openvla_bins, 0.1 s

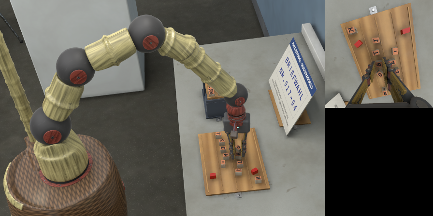R 285 165 1841, 13 76 64, -97 -2 22, 21. Camera 1385, -13 -75 -64

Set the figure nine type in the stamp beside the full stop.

127 121 124 128 128 128 26
